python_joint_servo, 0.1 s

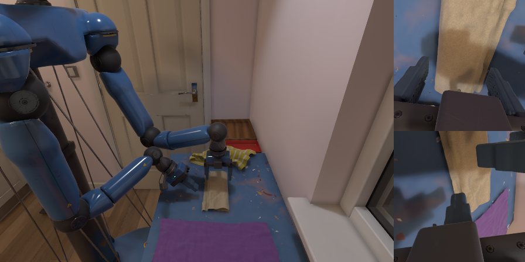R joints -54 -7 108 -38 -76 -32, 420 29 875, 71 -3 -70, 70 -4 71, 0. L joints -17 18 92 -1 -110 -75, 520 79 891, 2 1 -100, -100 5 -1, 88. Torso joints 708. Base. Camera 494 -612 1504, -7 87 -48, 100 6 -5
right.servo_j([-0.948, -0.121, 1.885, -0.662, -1.325, -0.550])
right.gripper.move(0.000)
left.servo_j([-0.305, 0.313, 1.613, -0.010, -1.914, -1.314])
left.gripper.move(0.088)
torso.move(0.708)
base.move(0.000, 0.000, 0.000)

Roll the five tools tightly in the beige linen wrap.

right.servo_j([-0.949, -0.122, 1.887, -0.661, -1.326, -0.551])
right.gripper.move(0.001)
left.servo_j([-0.313, 0.350, 1.550, -0.004, -1.901, -1.308])
